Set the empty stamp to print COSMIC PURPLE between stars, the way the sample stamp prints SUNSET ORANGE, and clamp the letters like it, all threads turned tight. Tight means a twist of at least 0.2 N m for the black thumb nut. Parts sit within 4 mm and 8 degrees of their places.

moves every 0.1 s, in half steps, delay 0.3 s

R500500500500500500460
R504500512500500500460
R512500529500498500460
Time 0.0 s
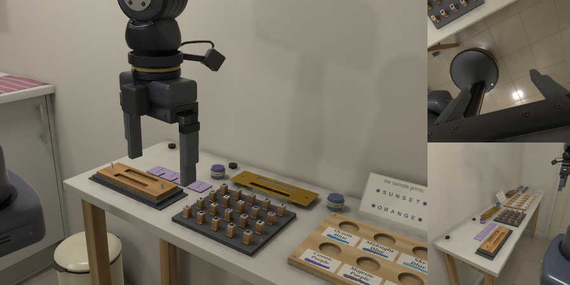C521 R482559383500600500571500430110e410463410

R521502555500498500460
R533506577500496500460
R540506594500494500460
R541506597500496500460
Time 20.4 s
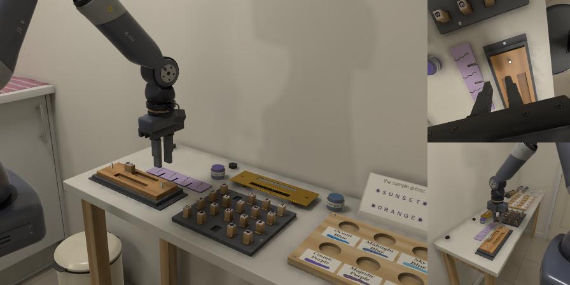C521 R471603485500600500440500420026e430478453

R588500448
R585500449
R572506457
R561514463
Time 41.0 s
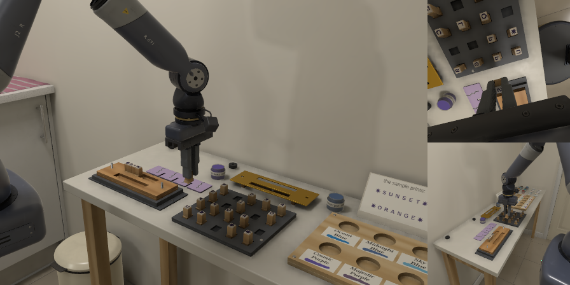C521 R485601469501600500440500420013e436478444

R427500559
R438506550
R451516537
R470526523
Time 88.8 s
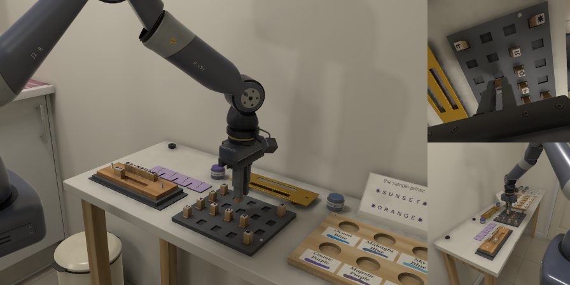C521 R514607458500600500440500420013e453492439

R405498542
R405500542
R405500542
R406498540
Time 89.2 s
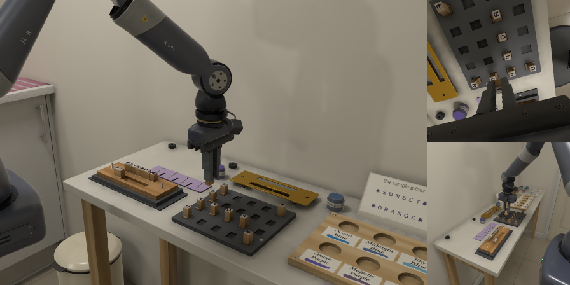C521 R496602466501600500440500420013e442482443

R406498540502500501500
R407500541
R408500540
R411500539
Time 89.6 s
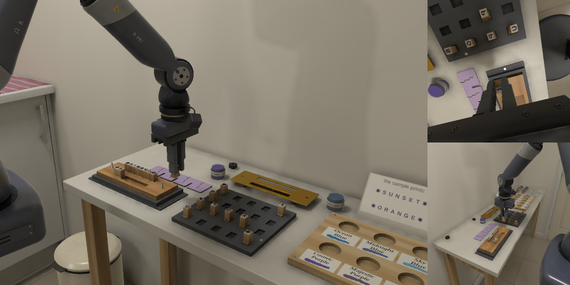C521 R475602476501600500440500420013e431476448

R419502535
R436512527
R456522519
R476530511
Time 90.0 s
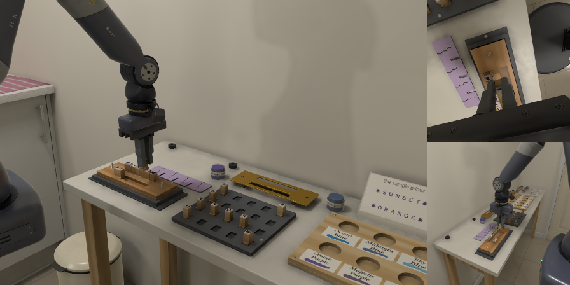C521 R456602484501600500440500420013e421473452

R491530503
R498520499
hold
hold
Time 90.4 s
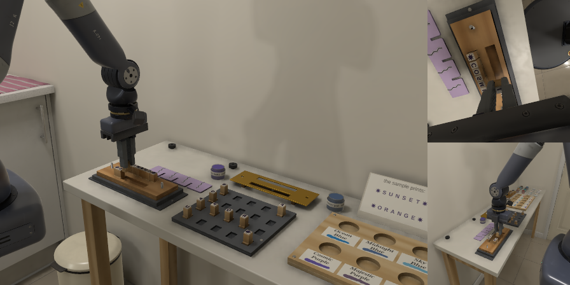C521 R445606489500600500440500420013e418474457

hold
R498500499
R496504502
R494506501
R496508502
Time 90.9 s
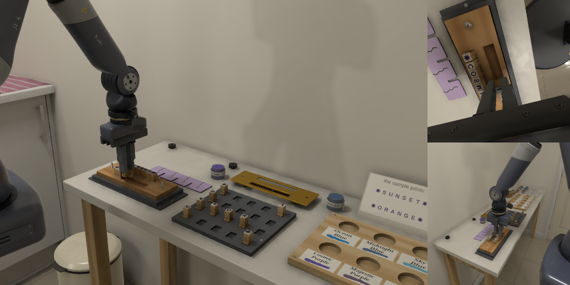C521 R445609489500600500440500420013e420475459

R497508501
R500510500
R498510499
R497508501
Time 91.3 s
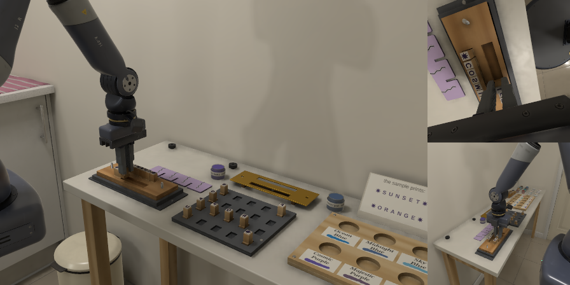C521 R444610490500600500440500420013e420476460

R497506501
R498502499
hold
hold
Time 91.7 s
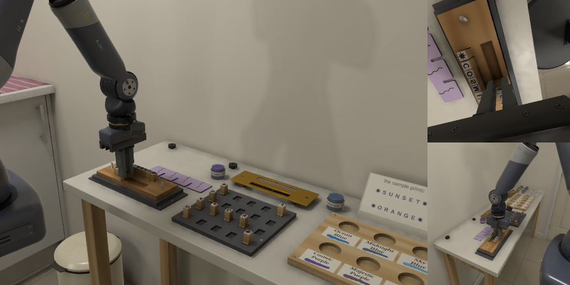C521 R444612490500600500440500420013e421477461

R498500499500500500513
hold
hold
hold
R501496498
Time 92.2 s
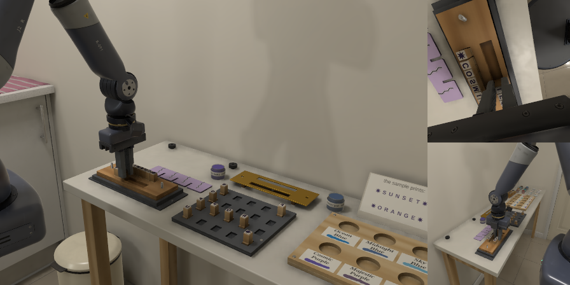C521 R444613490500600500440500420016e421477462

R501480498
R506464494
R525456481
R550458468
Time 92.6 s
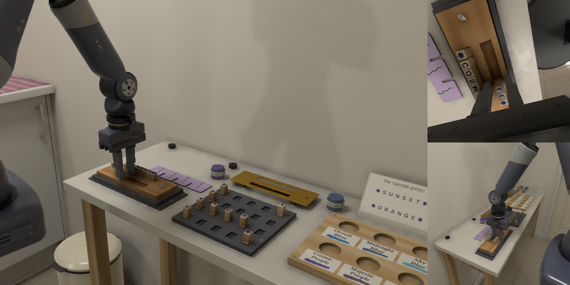C521 R444613490500600500440500420026e421477462

R569476457
R579492450
R583498447
R583500447
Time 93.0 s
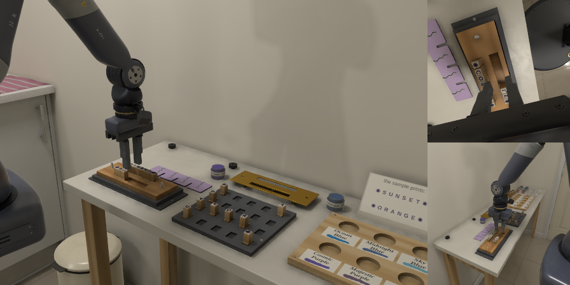C521 R451604486500600500440501420026e419473454

R583500447
R583500447
R583500447
R581500448
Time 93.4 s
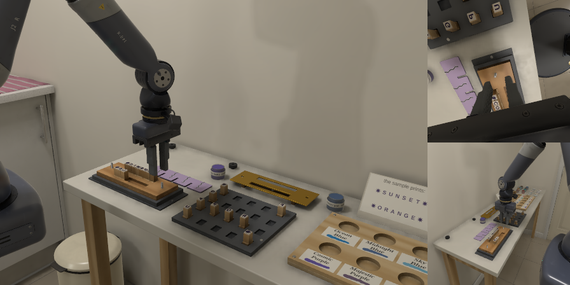C521 R469603475500600501440500420026e428475448

R569508457
R555518465
R532536481
R514550490
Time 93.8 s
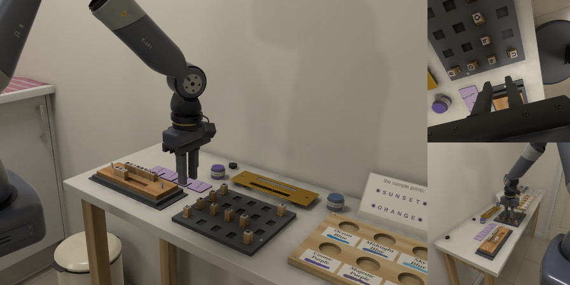C521 R487604464500600501440500420026e437478442

R505548496
R501534498
R498518499
hold
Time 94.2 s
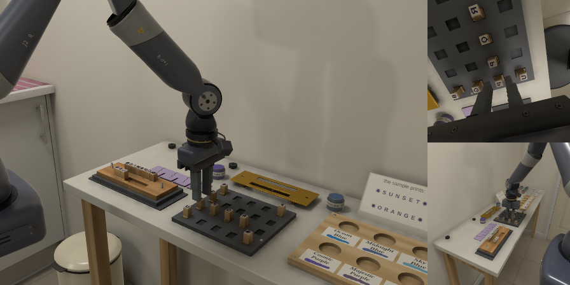C521 R494613460500600500440500420026e446485441

hold
R497500501500500500481
hold
hold
hold
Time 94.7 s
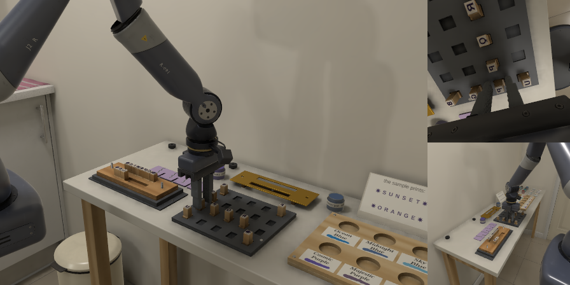C521 R494616460500600500440500420026e448488442

hold
hold
hold
R499496497
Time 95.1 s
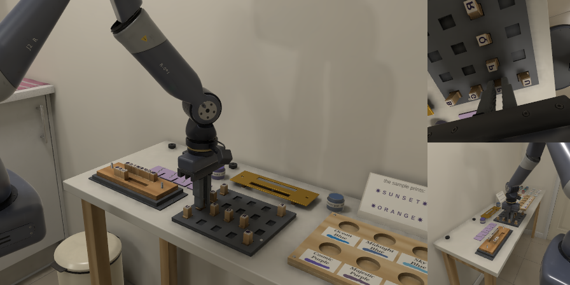C521 R494616460500600500440500420013e448488442

R499490497
R498474499
R495454504
R477438513
R457438524
R434460538
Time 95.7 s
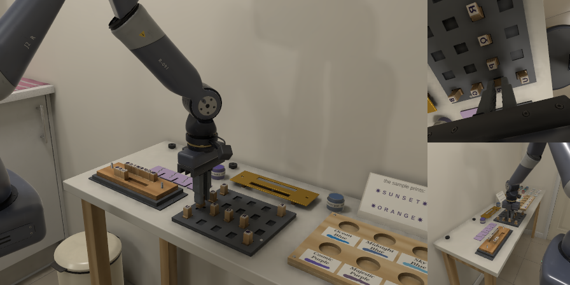C521 R494612460500600500440500420013e447486442

R421484546
R413496550
R412500549
R413500550
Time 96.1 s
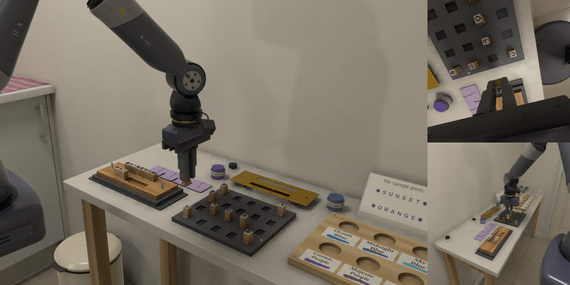C521 R483602466500600500440500420013e436478442

R416500550
R417498548
R425502544
R442512533
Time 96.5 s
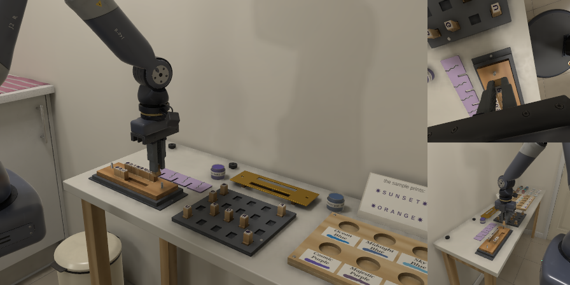C521 R466602476501600500440500420013e426474448

R461524522
R481530511
R492530504
R498518499
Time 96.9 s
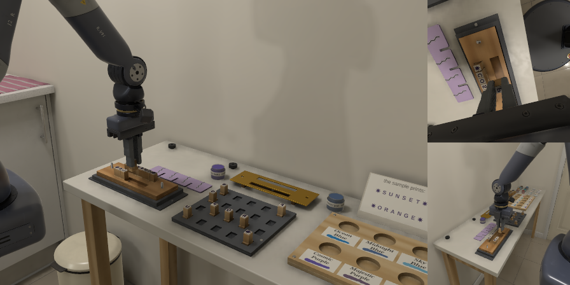C521 R450604486500600500440500420013e419472453

hold
hold
hold
hold
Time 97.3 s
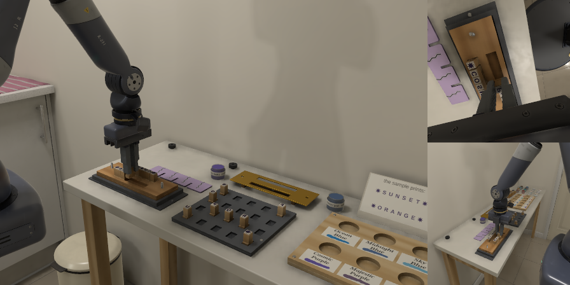C521 R448609487500600500440500420013e421475457

hold
R497502501
R496506502
R493506503
R495506504
R496506502
R498508499
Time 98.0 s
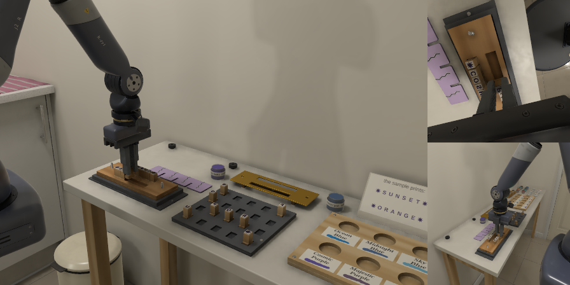C521 R448609487500600500440500420013e421475458

R498508499
R498508499
R497508501
R497506501
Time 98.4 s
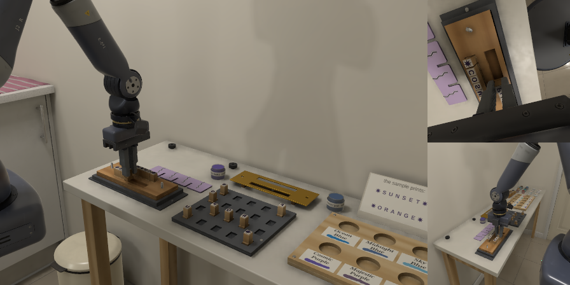C521 R447611488500600500440500420013e422476459

hold
hold
R500500500500500500513
hold
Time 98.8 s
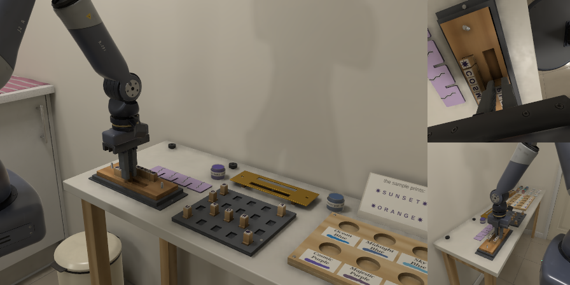C521 R446613488500600500440500420013e422477461

hold
R499500497
R499496497
R499480497
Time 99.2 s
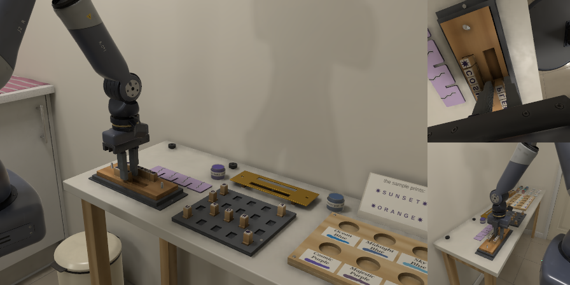C521 R446613489500600500440500420026e422478461

R506462494
R529454478
R553460463
R574476451
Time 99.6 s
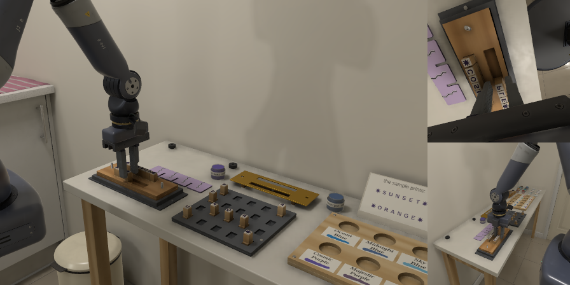C521 R446610488500600500440500420026e422477460

R583492445
R588500441
R587500442
R587500442
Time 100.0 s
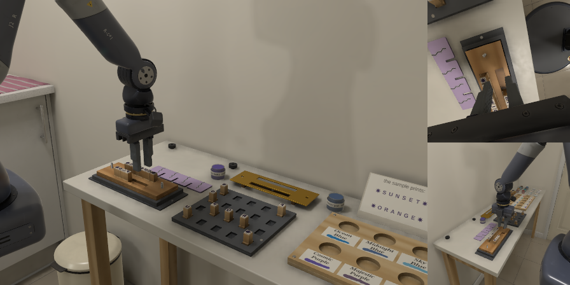C521 R459603480500600500440500420026e423473451

R585500441
R588498441
R588498441
R587500442
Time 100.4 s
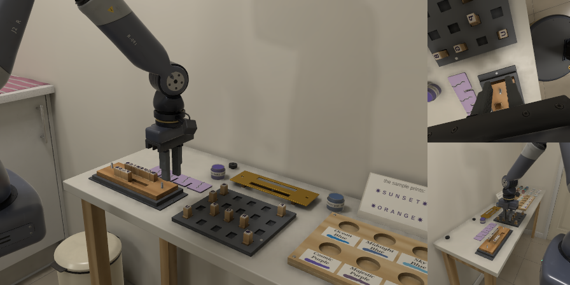C521 R478604468500600500440500420026e432476445

R586500444
R587500442
R581500444
R572506450
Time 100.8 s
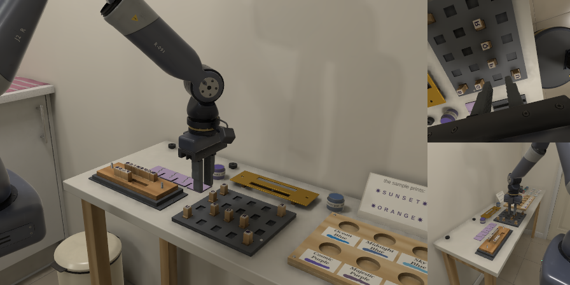C521 R497604455500600500440500420026e442481438

R557514461
R537534474
R518550488
R505550496
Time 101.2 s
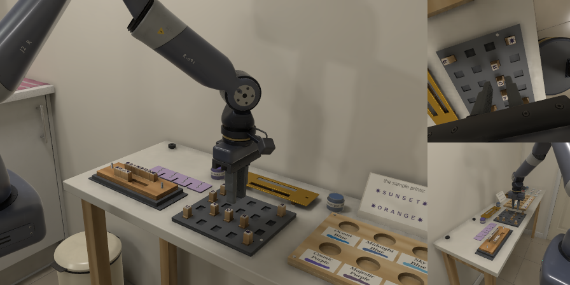C521 R514605444500600500440500420026e451488432

R500538500
R500520500
hold
hold
